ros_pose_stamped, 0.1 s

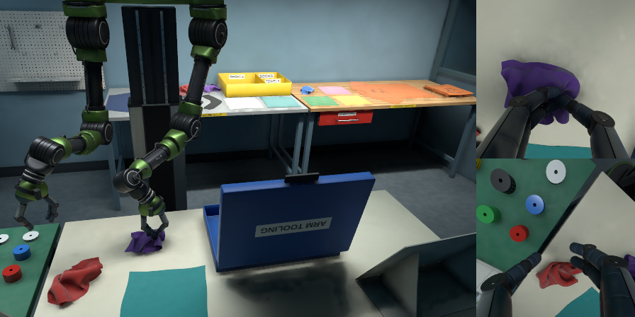R 503 -384 161, 0 0 -100, -65 76 0, 43, tips 0 -30 145, 12 30 147, -12 30 147. L 467 -37 39, 0 0 -100, 9 100 0, 0, tips 0 10 143, 12 -2 145, -12 1 144. Base. Camera 1541 12 864, -87 21 -44, 22 98 3
right_pose: {position: {x: 0.5034, y: -0.3843, z: 0.1613}, orientation: {x: 0.346, y: -0.938, z: -0.002, w: 0.000}}
right_gripper: {position: 0.0430}
right_thumb: {thumb_x: 0.0000, thumb_y: -0.0305, thumb_z: 0.1453}
right_index: {index_x: 0.0115, index_y: 0.0296, index_z: 0.1467}
right_middle: {middle_x: -0.0115, middle_y: 0.0296, middle_z: 0.1465}
left_pose: {position: {x: 0.4672, y: -0.0369, z: 0.0391}, orientation: {x: -0.045, y: -0.999, z: 0.001, w: 0.001}}
left_gripper: {position: 0.0000}
left_thumb: {thumb_x: 0.0000, thumb_y: 0.0101, thumb_z: 0.1433}
left_index: {index_x: 0.0115, index_y: -0.0017, index_z: 0.1451}
left_middle: {middle_x: -0.0115, middle_y: 0.0011, middle_z: 0.1442}
base: {forward: 0.0000, left: 0.0000, turn_left: 0.000}

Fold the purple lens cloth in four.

right_pose: {position: {x: 0.5034, y: -0.3844, z: 0.1613}, orientation: {x: 0.346, y: -0.938, z: -0.002, w: 0.000}}
right_gripper: {position: 0.0437}
right_thumb: {thumb_x: 0.0000, thumb_y: -0.0313, thumb_z: 0.1452}
right_index: {index_x: 0.0115, index_y: 0.0297, index_z: 0.1466}
right_middle: {middle_x: -0.0115, middle_y: 0.0297, middle_z: 0.1465}
left_pose: {position: {x: 0.4655, y: -0.0175, z: 0.0296}, orientation: {x: -0.018, y: -1.000, z: 0.000, w: 0.002}}
left_gripper: {position: 0.0001}
left_thumb: {thumb_x: 0.0000, thumb_y: -0.0154, thumb_z: 0.1284}
left_index: {index_x: 0.0115, index_y: 0.0190, index_z: 0.1327}
left_middle: {middle_x: -0.0115, middle_y: 0.0192, middle_z: 0.1326}
